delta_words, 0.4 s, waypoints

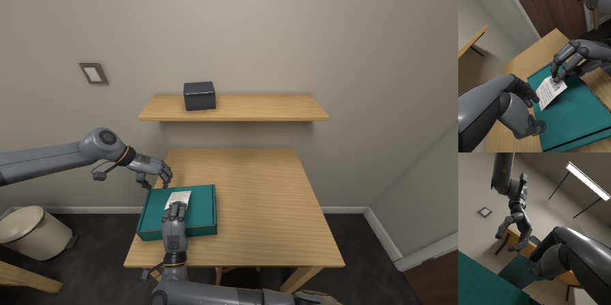R -182 531 309, -7 23 97, -1 -97 23, 0, tips 17 40 124, 24 51 125, 6 52 124, -13 48 121. L -258 497 378, -4 100 -1, -97 -4 -23, 37, tips 17 -20 124, 26 -73 125, 6 -73 125, -15 -74 121. Base. Head 0 42. Camera 1441, 0 67 74, 100 0 0

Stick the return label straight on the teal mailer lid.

R down 13 near 8 tipaway 0 open 1t503513496i499492497m500495498r500501500 L right 26 down 22 away 1 tipnear 1 cw 2 tipleft 4 close 1t500500500i500500500m500501500r500500500 B500500500 E499500
